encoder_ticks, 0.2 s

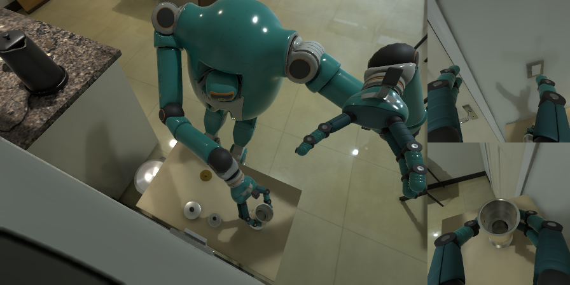R joints 64 -6 -44 76 40 -58 85, 447 304 112, 23 76 -61, 95 -30 -1, 50, tips 0 -34 145, 12 33 146, -12 34 146. L joints 26 75 45 138 -115 76 -69, 419 360 528, 99 -11 -7, -13 -95 -29, 126, tips 0 75 145, 12 -74 147, -12 -74 147. Torso joints 469. Base. Camera 623 227 835, -42 -22 -88, -44 90 -2
2772,1981,1552,2916,2498,1386,3017,50,0,-34,145,12,33,146,-12,34,146,2345,2901,2562,3613,735,2908,1263,126,0,75,145,12,-74,147,-12,-74,147,469,0,0,2048

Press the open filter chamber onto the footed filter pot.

2763,1977,1544,2891,2498,1402,3004,35,0,-2,134,12,9,140,-12,8,139,2345,2900,2563,3609,736,2906,1259,126,0,75,145,12,-74,147,-12,-74,147,468,0,0,2048
